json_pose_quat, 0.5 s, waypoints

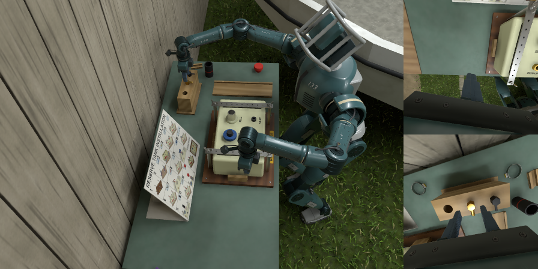R 597 -396 173, 0 0 -100, -38 -92 0, 44. L 491 331 291, 0 0 -100, -51 -86 0, 0. Base. Camera 761 1151 1593, -8 -62 -78, -97 22 -8
{"right": {"position": [0.597, -0.396, 0.173], "rotation": [0.001, 0.981, -0.195, 0.000], "gripper": 0.044}, "left": {"position": [0.491, 0.331, 0.291], "rotation": [0.001, 0.964, -0.267, -0.002], "gripper": 0.000}, "base": [0.000, 0.000, 0.000]}

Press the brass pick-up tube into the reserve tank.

{"right": {"position": [0.597, -0.396, 0.165], "rotation": [0.001, 0.981, -0.195, 0.001]}, "left": {"position": [0.491, 0.332, 0.291], "rotation": [0.001, 0.965, -0.264, -0.003]}, "base": [0.000, 0.000, 0.001]}
